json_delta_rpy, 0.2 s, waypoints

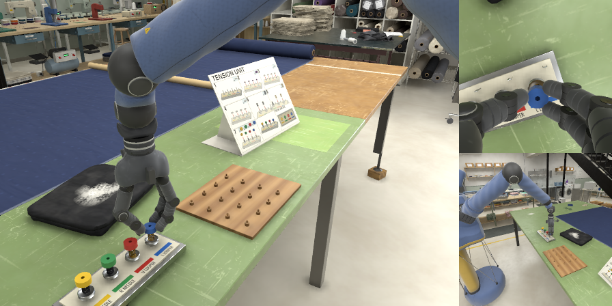R 759 -552 933, 0 1 -100, -57 -83 0, 17, tips 0 -20 176, 15 18 177, -15 20 177. Base. Camera 358 16 1422, 31 -85 -43, -94 -35 0

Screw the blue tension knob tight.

{"arm": {"position": {"x": 0.1, "y": -0.4, "z": -0.9}, "rotation": {"roll": -0.4, "pitch": -0.2, "yaw": -26.0}, "grip": 0.02, "thumb": {"thumb_x": 0.0, "thumb_y": 6.6, "thumb_z": -2.1}, "index": {"index_x": 0.0, "index_y": -4.6, "index_z": -1.1}, "middle": {"middle_x": 0.0, "middle_y": -4.1, "middle_z": -1.2}}}
